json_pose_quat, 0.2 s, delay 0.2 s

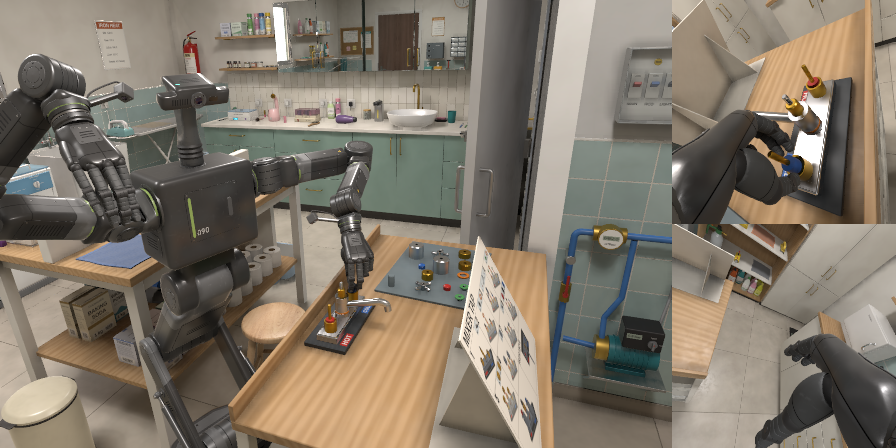R 368 -342 465, 0 0 -100, 100 0 0, 96, tips 15 -12 123, 21 106 124, 4 106 125, -13 107 122, -28 104 102. L 370 215 86, 2 -4 -100, -85 52 -3, 27, tips 15 -25 124, 24 -67 126, 6 -67 125, -10 -41 64, -22 -40 58. Base. Camera 1116 -592 703, -65 66 -37, 72 69 -4
{"right": {"position": [0.368, -0.342, 0.465], "rotation": [0.001, -0.707, -0.707, 0.000], "gripper": 0.096, "thumb": [0.015, -0.012, 0.123], "index": [0.021, 0.106, 0.124], "middle": [0.004, 0.106, 0.125], "ring": [-0.013, 0.107, 0.122], "little": [-0.028, 0.104, 0.102]}, "left": {"position": [0.370, 0.215, 0.086], "rotation": [0.002, 0.490, -0.871, 0.021], "gripper": 0.027, "thumb": [0.015, -0.025, 0.124], "index": [0.024, -0.067, 0.126], "middle": [0.006, -0.067, 0.125], "ring": [-0.010, -0.041, 0.064], "little": [-0.022, -0.040, 0.058]}, "base": [0.000, 0.000, 0.000]}

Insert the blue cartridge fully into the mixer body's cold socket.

{"left": {"position": [0.369, 0.216, 0.097], "rotation": [-0.011, 0.490, -0.871, 0.021], "gripper": 0.028, "thumb": [0.015, -0.026, 0.124], "index": [0.023, -0.068, 0.125], "ring": [-0.010, -0.040, 0.066], "little": [-0.021, -0.039, 0.059]}}
